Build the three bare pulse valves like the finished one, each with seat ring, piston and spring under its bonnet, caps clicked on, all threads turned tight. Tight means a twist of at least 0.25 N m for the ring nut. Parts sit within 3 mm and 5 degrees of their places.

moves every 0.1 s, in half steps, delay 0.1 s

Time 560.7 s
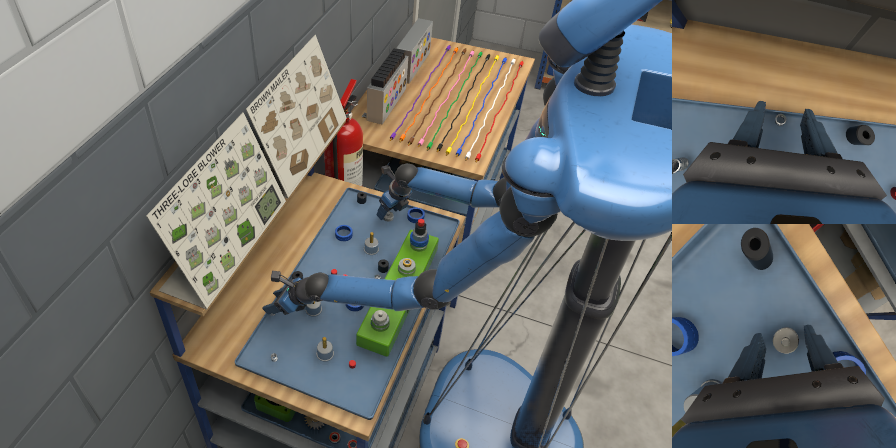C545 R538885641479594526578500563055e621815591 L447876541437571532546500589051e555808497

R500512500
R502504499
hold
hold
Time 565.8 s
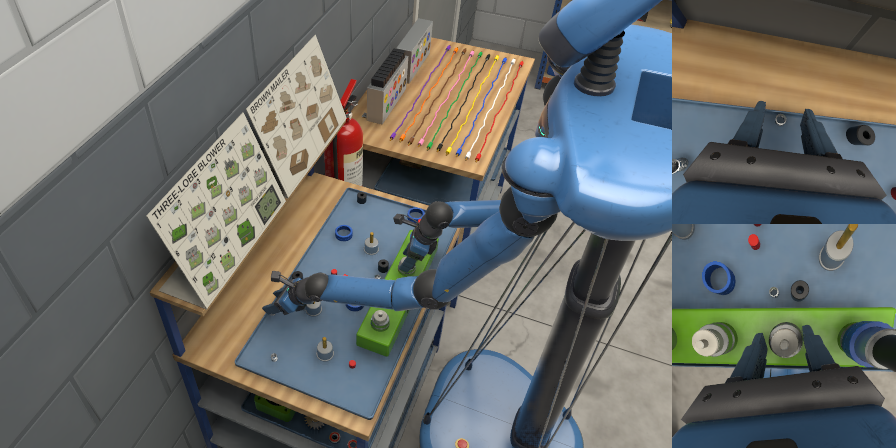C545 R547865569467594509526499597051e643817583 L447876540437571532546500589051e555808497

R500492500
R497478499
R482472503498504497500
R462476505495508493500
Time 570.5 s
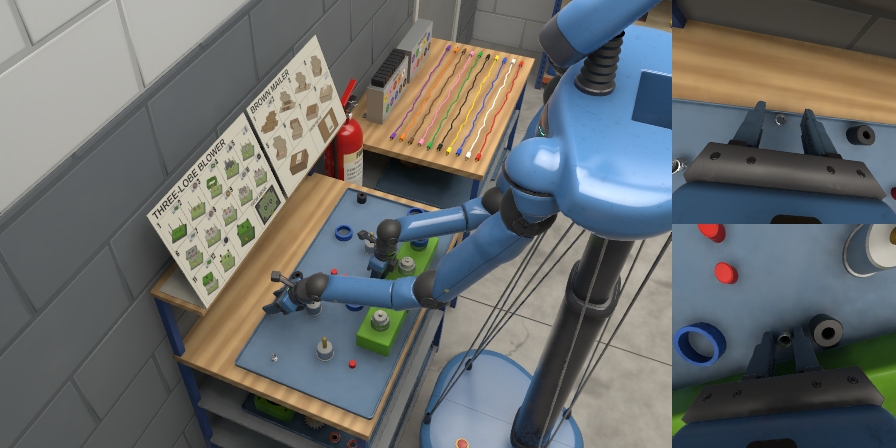C545 R527888571488599507554500584028e611813578 L446876541437571532546500589051e555808497

hold
hold
hold
hold
R503490501
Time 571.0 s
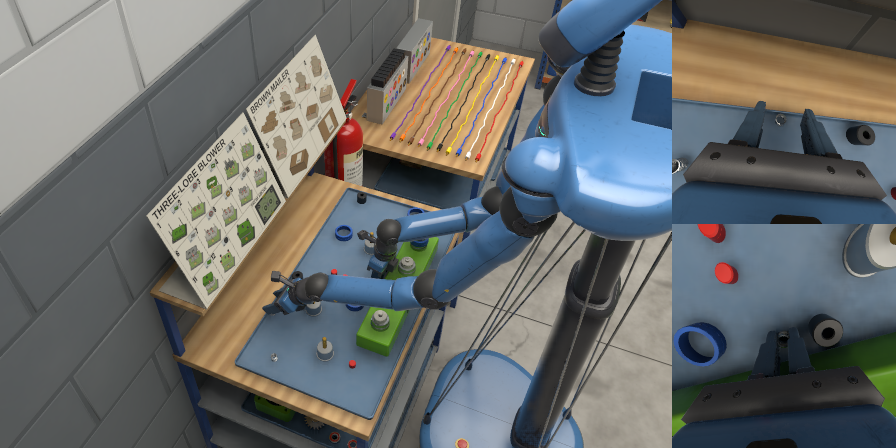C545 R527887571488599507554500584017e611813578 L446876540437571532546500589051e555808497

R503474501
R502454499
R504436499
R509424499502498499500
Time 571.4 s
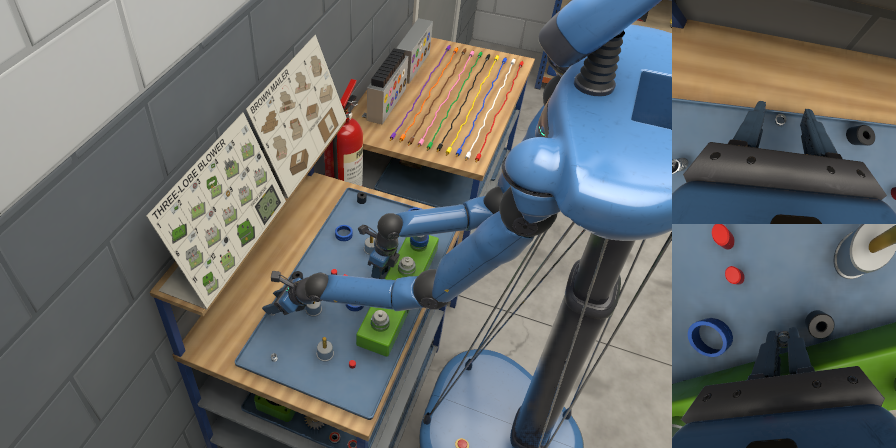C545 R527878571488599507554501584017e613814578 L446876541437571532546500589051e555808497

R518414497502496499500
R534414496500494500500
R553424492499492498500
R566442490499492498500
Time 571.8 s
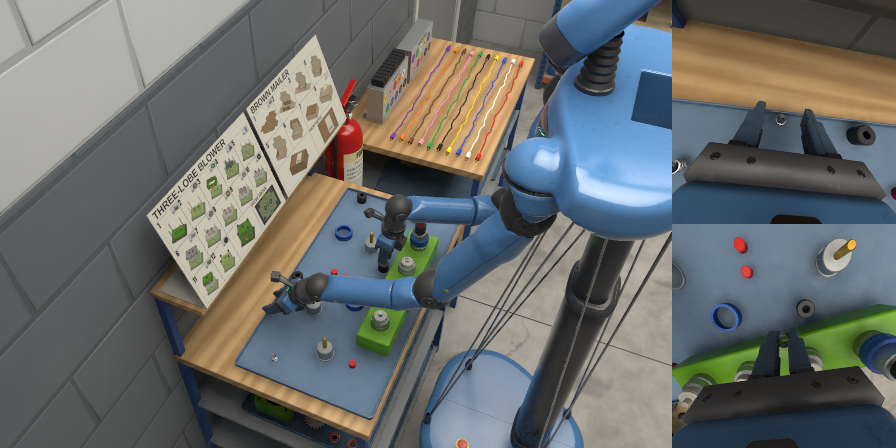C545 R535859570488599507550500587017e620815579 L446876540437571532546500589051e555808497

R571466490502492499500
R562488491502494499500
R544502494499496498500
R525508497499496498500
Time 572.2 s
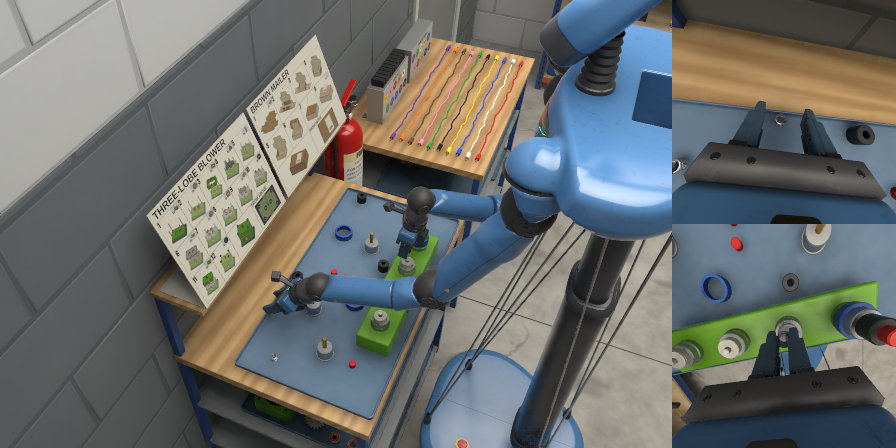C545 R548855568488599506546500589017e631817580 L447876540437571532546500589051e555808497

R509512499500498500500
R502508499
hold
R500500500
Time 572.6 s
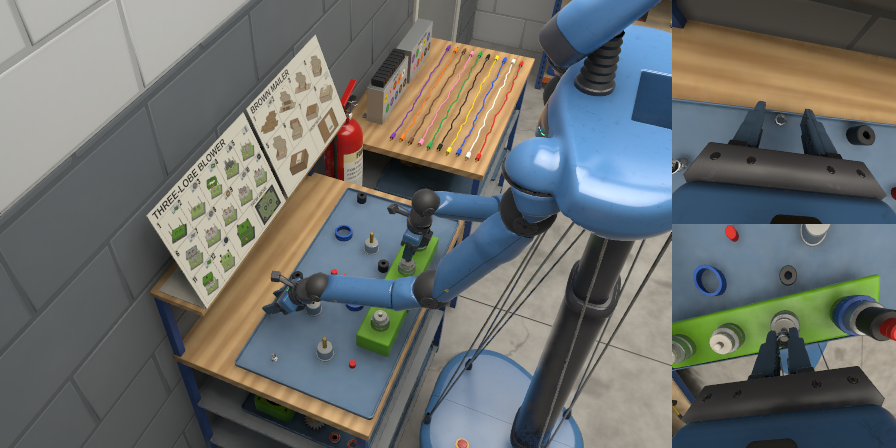C545 R549857568488599506545500589017e632817581 L446876541437571532546500589051e555808497

hold
hold
R500508500
R500516500
R500516500
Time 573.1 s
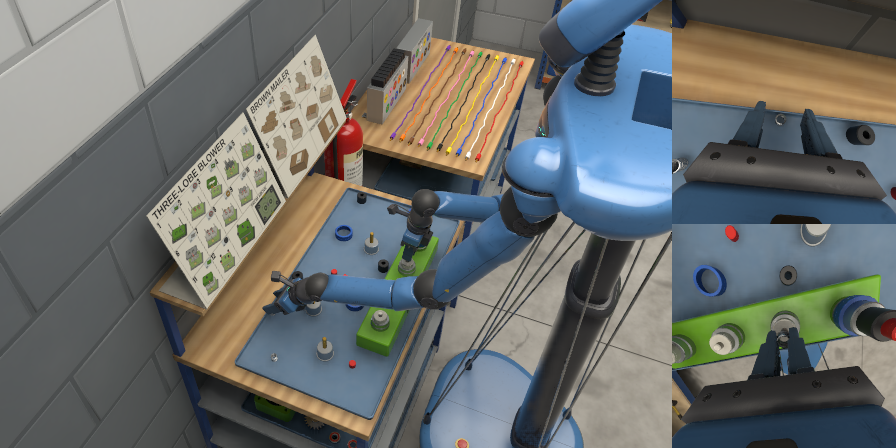C545 R549858568488599506545500589017e633817581 L447876540437571532546500589051e555808497

R500512500
R500510500
R500508500
R500506500
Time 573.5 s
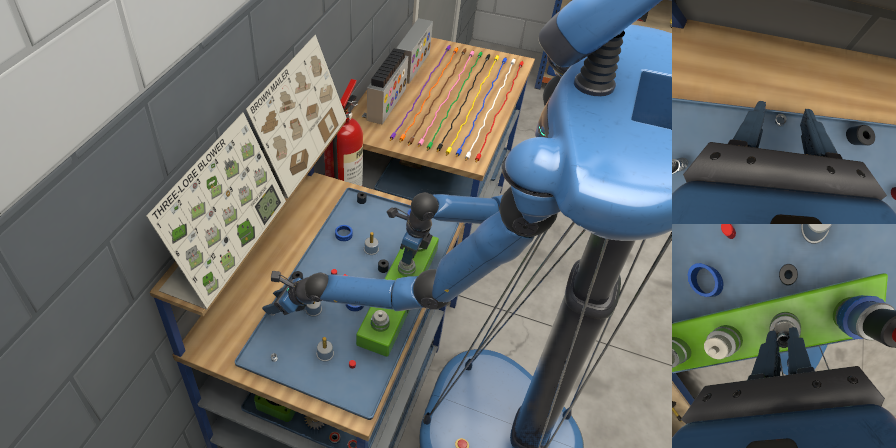C545 R549861568488599506545500589017e633817581 L447876540437571532546500589051e555808497

hold
hold
hold
R503500501500500500540 L500500500500500500477
R503500501500500500540
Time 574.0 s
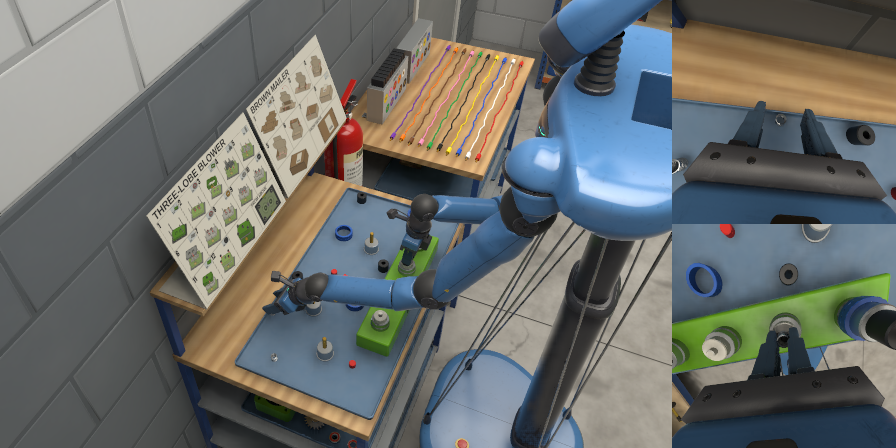C545 R549862568488599506545500589017e633817581 L446876540437571532546500589051e555808497

R500500500500500500540
R500500500500500500540
R500500500500500500534
hold
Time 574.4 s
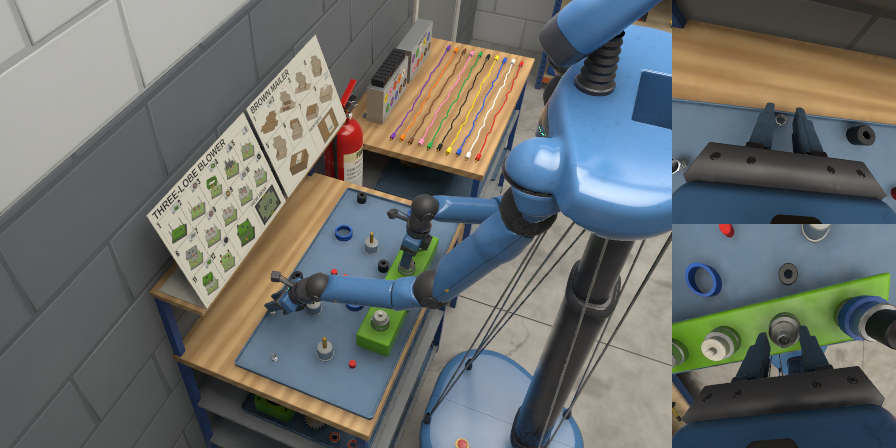C545 R549862568488599506545500589056e633817581 L446876541437571532546500589028e555808497

hold
hold
hold
hold
R500490500 L503510501
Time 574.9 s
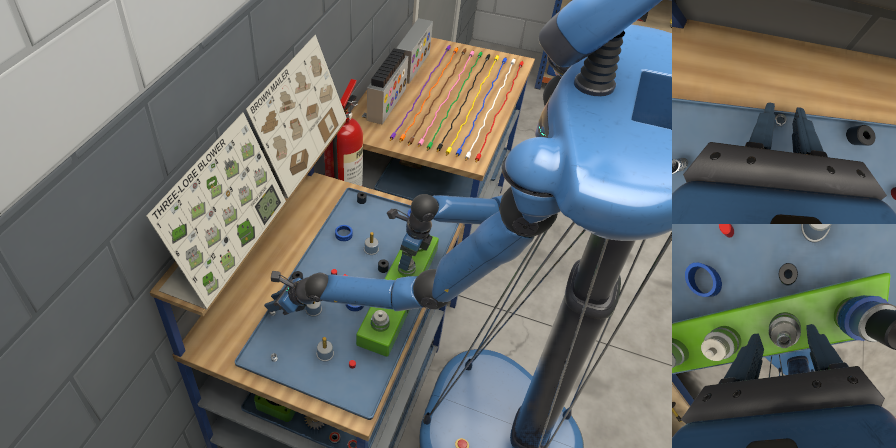C545 R549861568488599506545500589062e633817581 L446876540437571532546500589028e555808497

R498474501 L503528501
R489466515501504502500 L500538500
R473468538502510503500 L500536500
R458484558504514509500 L500528500
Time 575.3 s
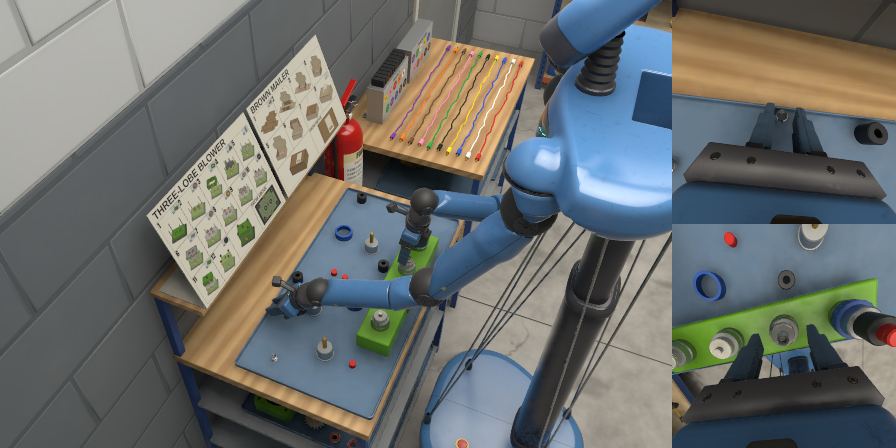C545 R546855572486599507549500587062e630817581 L447883541437571532546500589028e551806499

R448506575507516514500 L500518500
R442520582509514516500 L500508500
R442528582510512515500
R449532577511510512500
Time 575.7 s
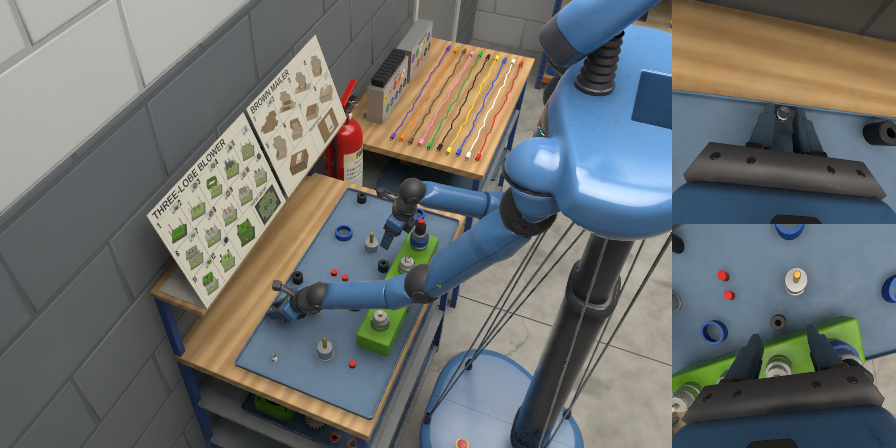C545 R533859590477596515558501582062e625817582 L447886541437571532546500589028e549804499

R455528565510508510500
R463524552507508507500
R473518538
R483512524501502502500
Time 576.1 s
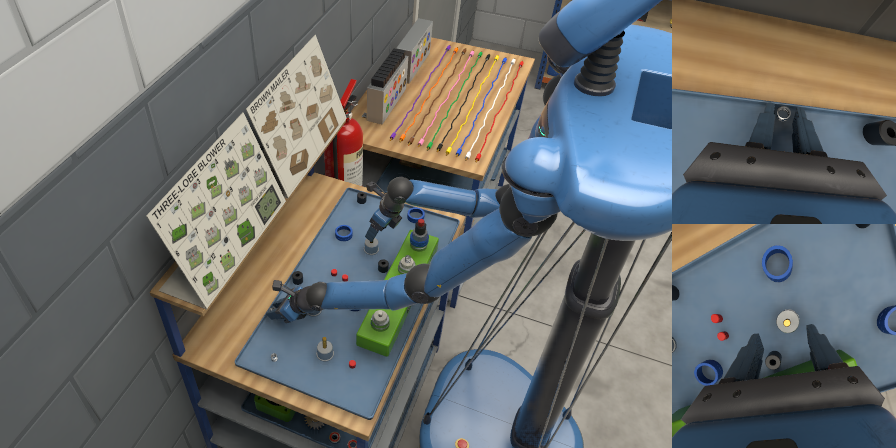C545 R525865602474594521562500579062e620816584 L447886541437571532546500589028e549804499

R490506514501502502500
R497502507
hold
hold
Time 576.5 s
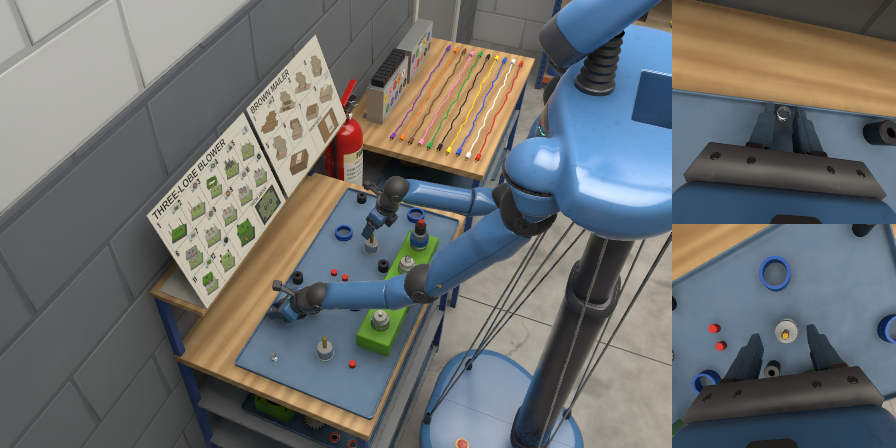C545 R524866604473594521563500578062e619815584 L447886541437571532546500589028e549804499

R500500500 L500498500500498500484
hold
hold
hold
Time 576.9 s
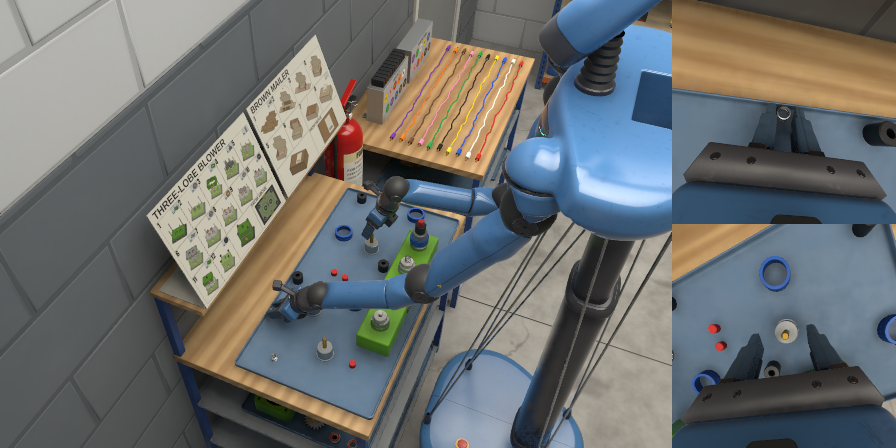C545 R524866604473594521563500578062e619815584 L447886541437571532545500589018e550805499

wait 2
L500498500500500500494
L500482500
L504464499
L514448500500502500500
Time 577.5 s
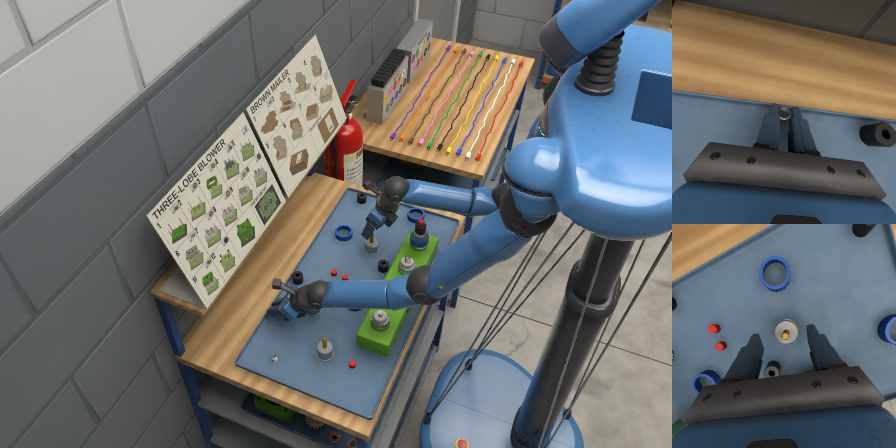C545 R523866604473594521563500578062e619815584 L447880541437571532545500589017e553806498

L527436501500504500500
L549432500501506502500
L569438501501508502500
L584450502500510500500
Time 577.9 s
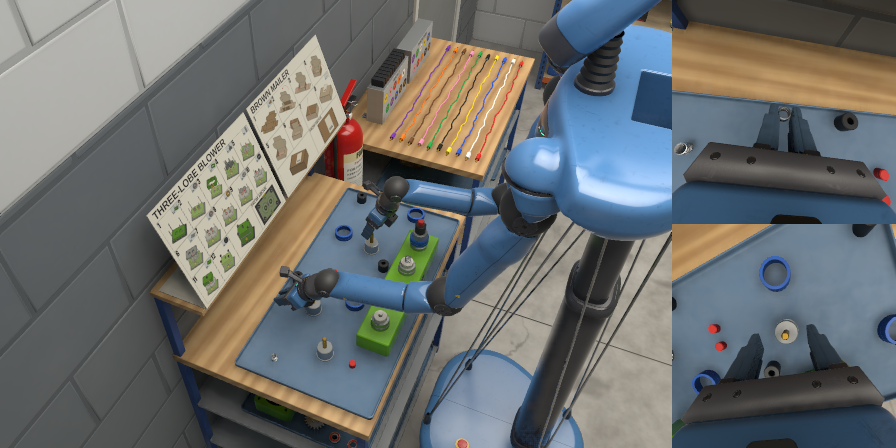C545 R524866604473594521563500578062e619815584 L460866541438570535550500587017e568813494

L592462502500510500500
L596474502500512500500
L597480503500514500500
L600484504500514500500
